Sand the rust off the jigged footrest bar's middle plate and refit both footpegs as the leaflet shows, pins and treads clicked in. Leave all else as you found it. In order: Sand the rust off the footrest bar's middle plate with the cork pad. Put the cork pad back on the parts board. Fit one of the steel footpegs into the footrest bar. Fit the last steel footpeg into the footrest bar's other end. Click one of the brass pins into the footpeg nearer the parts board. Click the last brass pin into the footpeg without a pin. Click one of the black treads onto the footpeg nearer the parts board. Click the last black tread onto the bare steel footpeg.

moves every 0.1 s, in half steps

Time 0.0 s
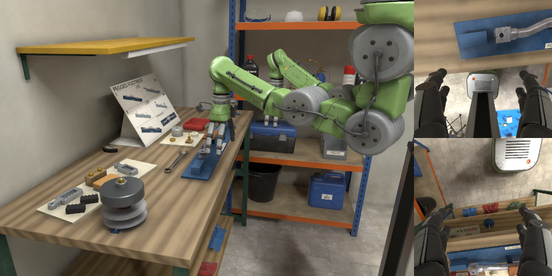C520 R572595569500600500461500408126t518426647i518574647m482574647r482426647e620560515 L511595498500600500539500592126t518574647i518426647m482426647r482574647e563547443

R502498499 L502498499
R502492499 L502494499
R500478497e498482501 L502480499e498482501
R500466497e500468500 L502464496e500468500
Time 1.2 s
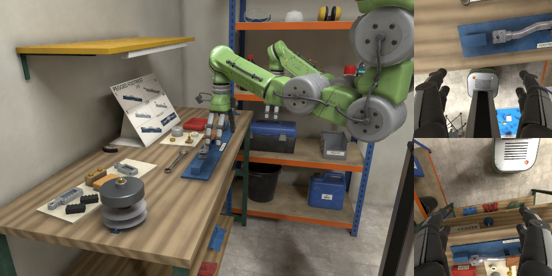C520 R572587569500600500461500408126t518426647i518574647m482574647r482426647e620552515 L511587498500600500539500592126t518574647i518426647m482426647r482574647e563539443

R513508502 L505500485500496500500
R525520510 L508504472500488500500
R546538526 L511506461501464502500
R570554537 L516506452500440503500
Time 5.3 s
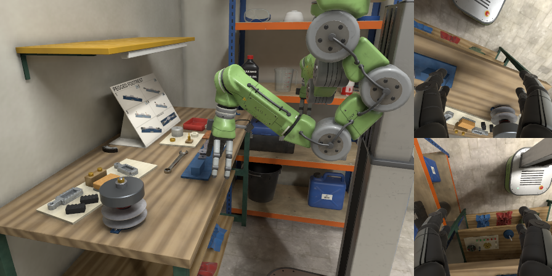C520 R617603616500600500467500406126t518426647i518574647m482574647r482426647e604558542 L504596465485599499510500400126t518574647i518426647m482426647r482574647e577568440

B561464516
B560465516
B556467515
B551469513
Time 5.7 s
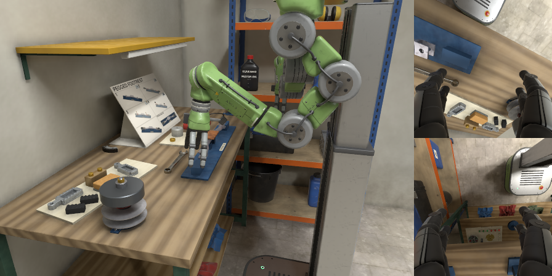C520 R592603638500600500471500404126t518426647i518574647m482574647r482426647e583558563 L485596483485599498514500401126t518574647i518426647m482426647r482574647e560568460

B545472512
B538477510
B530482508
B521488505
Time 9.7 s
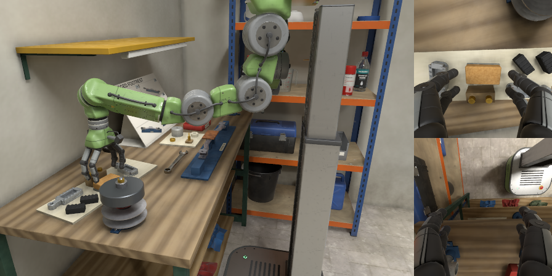C520 R573603655500600500474500403126t518426647i518574647m482574647r482426647e566557580 L416608474500600500450501413090t518553647i518447646m482447646r482553646e492556476

L504550499
L503536500
L500520500
hold
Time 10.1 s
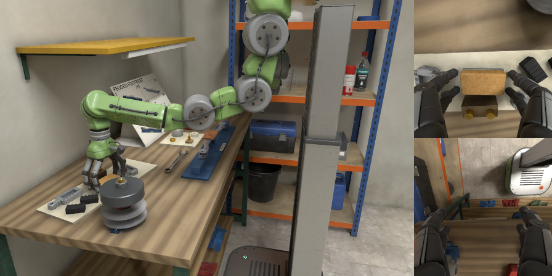C520 R572603655500600500474500403126t518426647i518574647m482574647r482426647e566557580 L416616474500600500450500413090t518553647i518447646m482447646r482553646e492560477

hold
hold
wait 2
L504498499
hold
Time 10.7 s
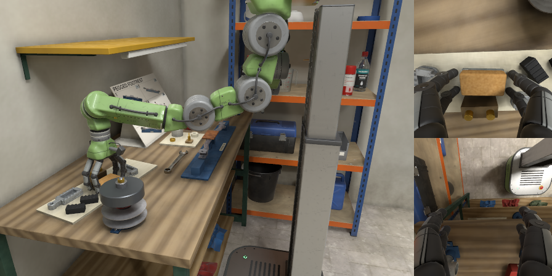C520 R573603655500600500474500403126t518426647i518574647m482574647r482426647e566557580 L416617474500600500450500413090t518553647i518447646m482447646r482553646e493560477

hold
L502498499
hold
Lt500496500i500503500m500503500r500497500
Lt500494500i500506500m500506500r500494500
hold
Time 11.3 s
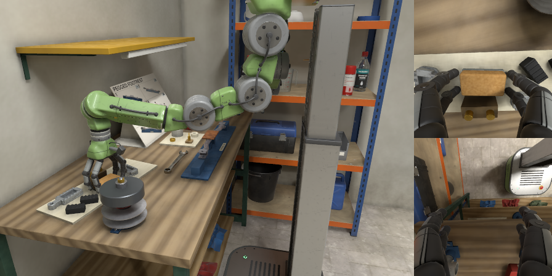C520 R572603655500600500474500403126t518426647i518574647m482574647r482426647e566557580 L416616474500600500450500413084t518550647i518449646m482449646r482551646e493560477

Li500506500m500506500r500494500
Li500505500m500505500r500495500
Lt500499500i500505500m500505500r500499500
Lt500497500i500500501m500500501
Lt500491500i500515499m500515499r500484499
Lt500470495i500545489m500545489r500454489
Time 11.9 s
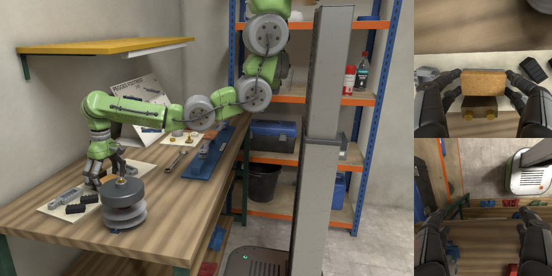C520 R573603655500600500474500403126t518426647i518574647m482574647r482426647e566557580 L416616474500600500450500413075t518546647i518455647m482455647r482546646e493560477

Lt500452484i500566468m500566468r500434469
Lt500448480i500569462m500569462r500429462
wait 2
L502486499
L503470500
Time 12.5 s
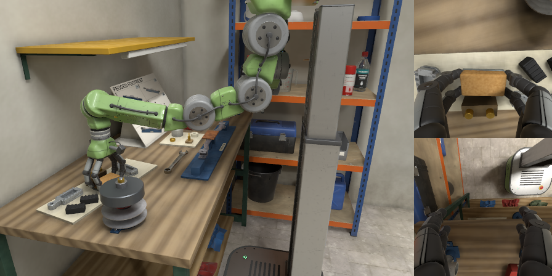C520 R572603655500600500474500403126t518426647i518574647m482574647r482426647e566557580 L416615474500600500450500413072t518545646i518456646m482456646r482545646e493560477

L511446506
L523432520
L547440542500498500500
L569462562502496499500
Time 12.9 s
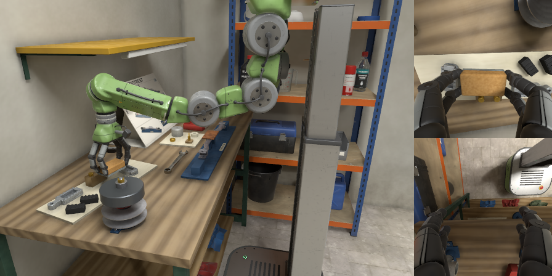C520 R572603655500600500474500403126t518426647i518574647m482574647r482426647e566557580 L422604480499600500451499413072t518545646i518456646m482456646r482545646e496557478

L583482574500494497500
L584492578500492497500
L585496580499490498500
L585498577502490499500
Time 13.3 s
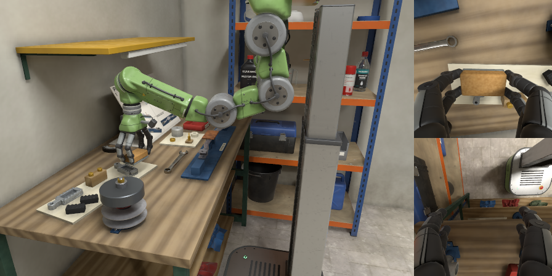C520 R573603655500600500474500403126t518426647i518574647m482574647r482426647e566557580 L439601496499600499456499410072t518545646i518456646m482456646r482545646e511560483

Re500502500 L585498577502492499500e565504510
L585500577502492499500e559504510
L585498577500490497500
L585500577500490497500
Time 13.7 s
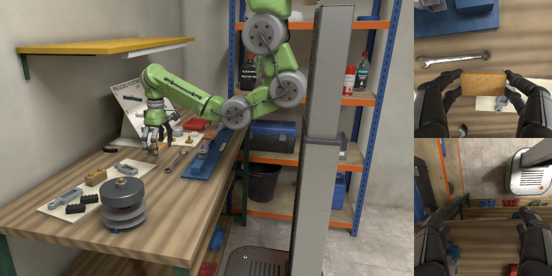C520 R573603655500600500474500403126t518426647i518574647m482574647r482426647e566558580 L456601511499600499462499408072t518545646i518456646m482456646r482545646e523562484

L585498577502492499500
L585498577502492499500
L585498577502490499500
L585498577502490499500
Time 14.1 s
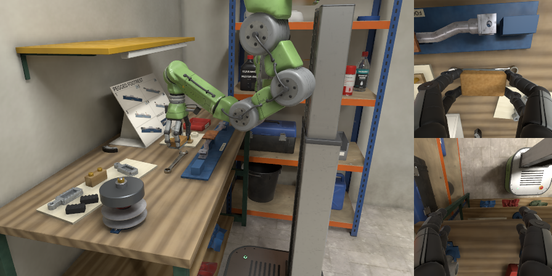C520 R573603655500600500474500403126t518426647i518574647m482574647r482426647e566558580 L473601527499600499468499405072t518545646i518456646m482456646r482545646e531564484

L585500577502492499500
L585498577502492499500
L584498575502492499500
L580498574
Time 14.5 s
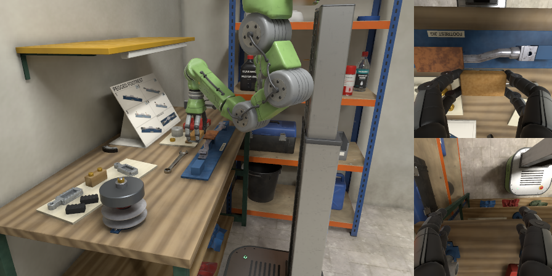C520 R573603655500600500474500403126t518426647i518574647m482574647r482426647e566558580 L490600543499600499473499404072t518545646i518456646m482456646r482545646e534565486

L569500562
L555500548
L539506532
L526510520
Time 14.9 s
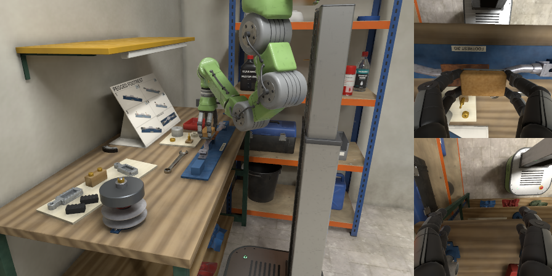C520 R573603655500600500474500403126t518426647i518574647m482574647r482426647e566558580 L500601552499600499473499404072t518545646i518456646m482456646r482545646e534566489

L514506509502498499500
L504502502
L502500499502500499500
hold
